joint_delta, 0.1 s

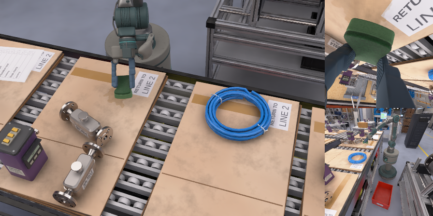R joints 23 -3 126 -3 14 3, 512 -208 1006, 63 -28 -73, 40 91 0, 47. Torso joints 22. Camera 1456 -448 1975, -61 23 -76, 42 91 -6

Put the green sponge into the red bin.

R439503499530496473499
